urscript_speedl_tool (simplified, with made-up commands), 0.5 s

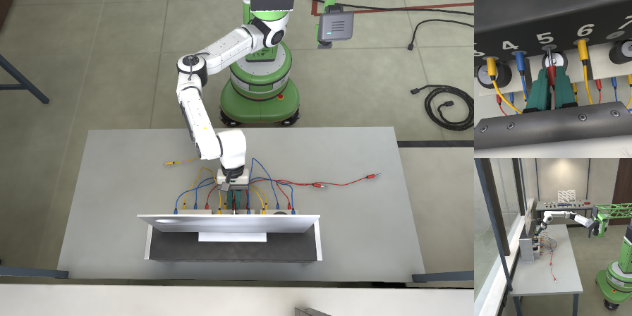R -49 960 246, -1 82 -57, -100 0 1, 13. Base. Camera 1181, -4 92 39, 100 4 0

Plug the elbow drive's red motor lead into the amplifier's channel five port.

speedl(in_tool([0.013, 0.000, 0.009, 0.00, 0.00, 0.00]), a=5)
rq_move(255)
set_base([0.000, 0.000, 0.000])
